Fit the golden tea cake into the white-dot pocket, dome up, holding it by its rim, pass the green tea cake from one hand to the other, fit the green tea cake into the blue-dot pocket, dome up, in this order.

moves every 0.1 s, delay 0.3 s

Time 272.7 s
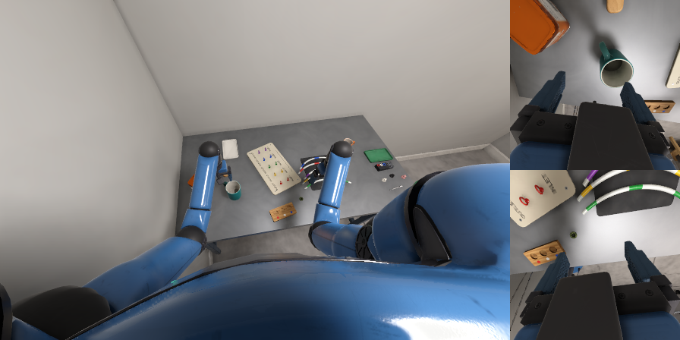C557 R585682351500600500598500521094e561647278 L460682350500600500598500521094e452641273

hold
B501499496
B504498485
B508496471
B512494457
B516491446
B518490437
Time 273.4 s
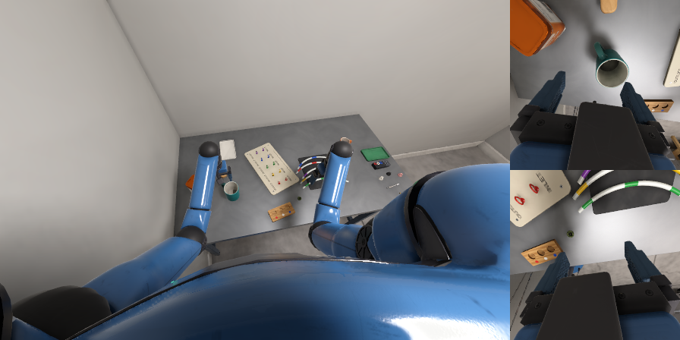C557 R586682351500600500598500521094e561647279 L461682351500600500598500521094e452641272

B519489431
R501500500 B519489428
B519489429
B518490433
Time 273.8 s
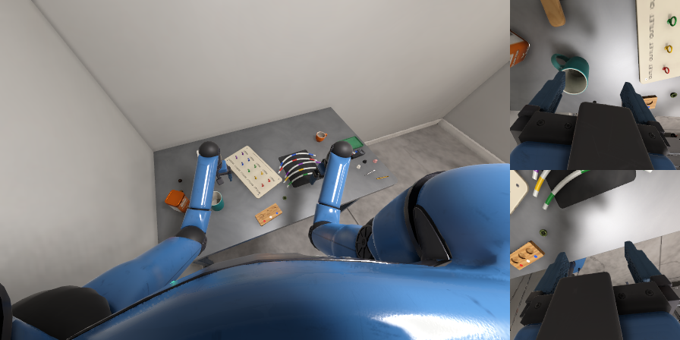C557 R585683351500600500598500521094e560647278 L460683350500600500598500521094e451641270

B516491441
B514492451
B510494463
B506497477
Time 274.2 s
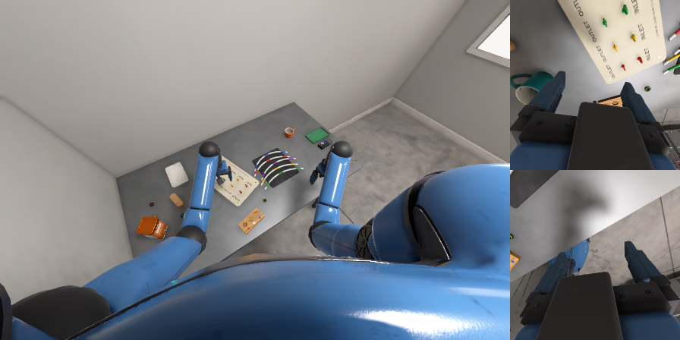C557 R585683351500600500598500521094e561647278 L460683350500600500598500521094e452641273

B502499491
hold
hold
hold
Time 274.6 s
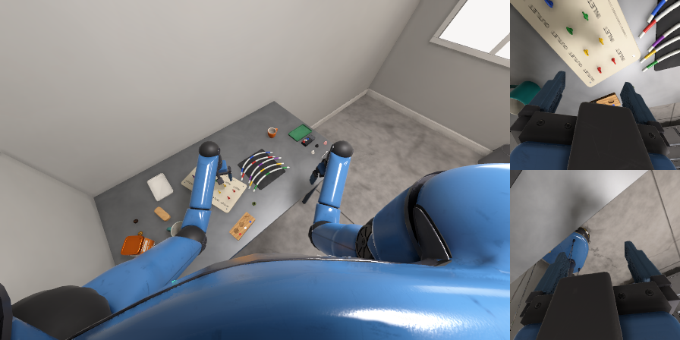C557 R585683350500600500598500521094e560647277 L460683350500600500598500521094e451641271

hold
L501500501
hold
hold
